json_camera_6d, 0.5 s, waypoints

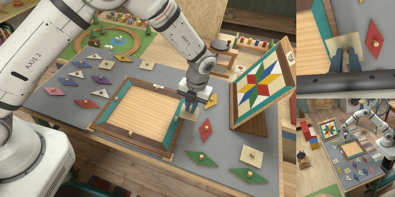R 161 39 782, -1 69 72, 87 36 -34, 12. Camera 680, 1 -69 -72
{"arm": {"position": [0.161, 0.039, 0.782], "rotation": [0.501, -0.622, 0.602, 0.865, 0.364, -0.344], "gripper": 0.012}}

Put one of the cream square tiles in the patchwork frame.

{"arm": {"position": [0.098, -0.011, 0.862], "rotation": [0.539, -0.605, 0.586, 0.843, 0.393, -0.368], "gripper": 0.007}}
